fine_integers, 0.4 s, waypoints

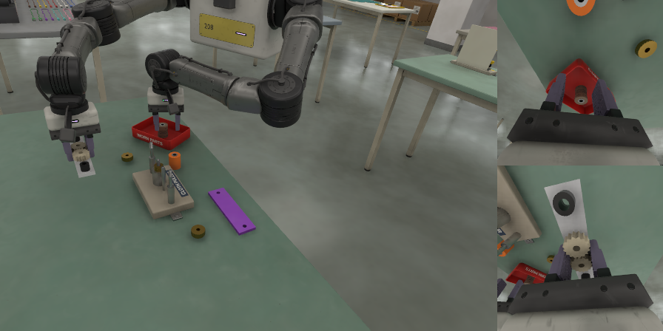R 667 -12 118, 0 0 -100, 86 -51 0, 32. L 394 5 82, 0 0 -100, 65 -76 0, 46. Base. Camera 1062 594 539, -75 -36 -55, -48 87 9
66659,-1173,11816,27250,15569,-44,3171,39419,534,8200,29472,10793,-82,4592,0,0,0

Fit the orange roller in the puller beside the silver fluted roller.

66659,-1179,11859,27249,15564,-49,0,45596,8543,7120,31169,4026,-24,4592,-4,-10,2
